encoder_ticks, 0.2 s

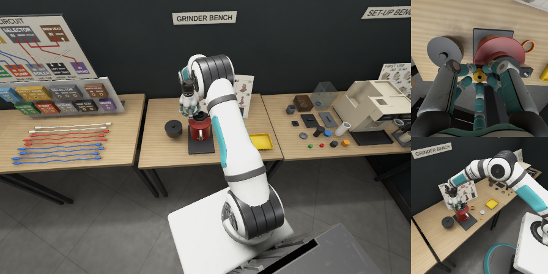R joints 5 55 75 0 50 156, 705 -59 227, 0 0 -100, -94 -33 0, 32, tips 0 -24 147, 22 -7 147, 14 19 147, -14 20 146, -23 -7 146. Torso joints 831. Base. Camera 10 157 1007, 52 -24 -82, -41 -91 0
2108,2672,2903,2047,2616,3819,32,0,-24,147,22,-7,147,14,19,147,-14,20,146,-23,-7,146,831,0,0,2048

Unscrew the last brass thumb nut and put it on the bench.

2108,2676,2902,2047,2613,3933,31,0,-23,147,21,-7,147,14,18,147,-14,19,146,-23,-7,147,831,0,0,2048
